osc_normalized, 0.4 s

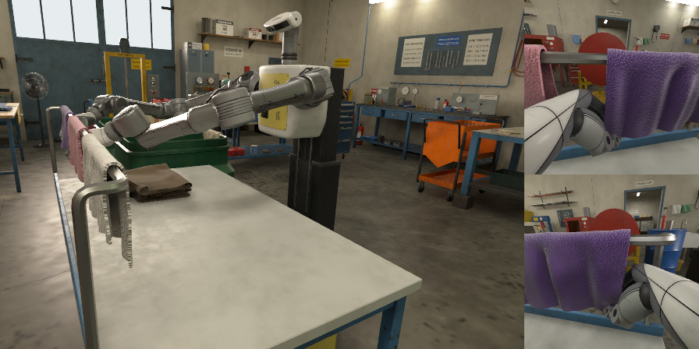R 841 -267 978, 15 61 -78, 99 -7 14, 0, tips 18 45 132, 24 62 135, 6 62 134, -11 60 131. L 831 -35 969, 20 -60 -77, -98 -15 -14, 8, tips 17 -39 134, 25 -63 135, 6 -64 135, -11 -63 132. Base. Camera 880 1209 1236, -49 -83 -26, -86 50 4

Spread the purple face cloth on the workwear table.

[0.000, 0.000, 0.000, 0.000, 0.000, 0.000, 1.00, 0.015, 0.114, -0.060, -0.006, -0.065, -0.029, 0.000, -0.041, -0.014, 0.000, 0.000, 0.000, 0.005, 0.001, -0.001, 0.000, 0.000, 0.000, 0.92, 0.005, -0.012, 0.005, -0.005, 0.040, 0.001, 0.000, 0.022, 0.003, -0.002, 0.034, 0.000, 0.000, 0.000, 0.000]
